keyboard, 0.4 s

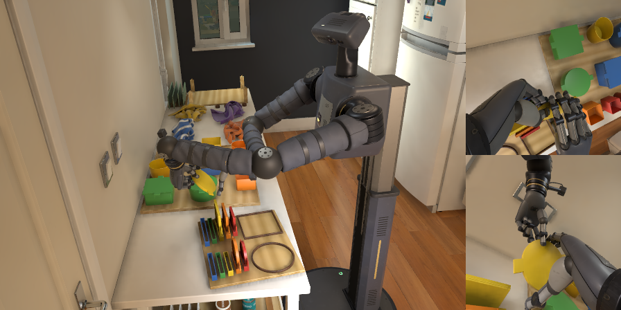R -148 730 1233, -70 71 -5, -71 -70 4, 96, tips 15 -24 116, 21 117 117, 4 118 118, -12 118 115, -28 113 96. L -174 694 1212, 65 54 53, 64 -77 -1, 0, tips 15 -40 123, 24 -52 125, 6 -52 125, -10 -43 56, -22 -42 51. Base. Camera 894, -2 45 89, 100 5 0

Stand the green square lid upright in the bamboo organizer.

R> a3 r13 w21 i1 l5 thumb 1 0 -1 index 0 1 -1 middle 0 2 -1 ring 0 1 -1 little 0 1 -2 L> a14 f5 s12 k1 j1
